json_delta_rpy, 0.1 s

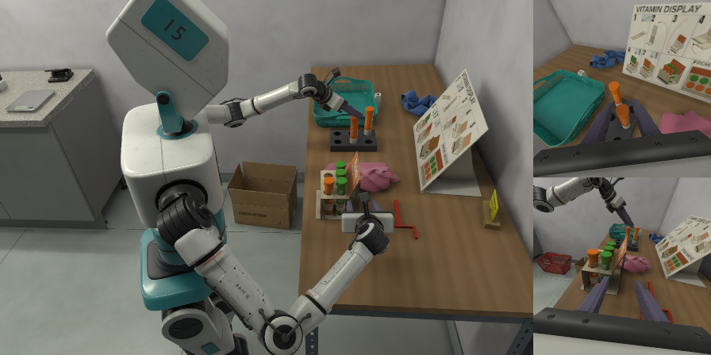R 538 -79 123, 30 85 -42, 95 -33 2, 60. L 695 357 168, 74 17 -65, 23 -97 0, 48. Base. Camera 120 -895 966, 14 77 -63, 97 -23 -8

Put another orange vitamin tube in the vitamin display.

{"left": {"position": {"x": 0.4, "y": 0.3, "z": -6.0}}}
